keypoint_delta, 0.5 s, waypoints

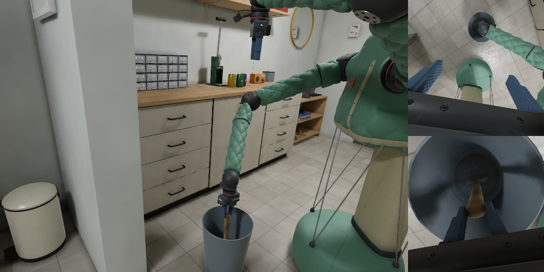R 155 790 1017, 0 100 0, 82 0 57, 32. L 201 3 963, 0 100 0, 8 0 100, 110. Camera 1132, 1 33 94, 100 -4 0

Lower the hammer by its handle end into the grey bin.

R476535536526501518474501482 L501499500
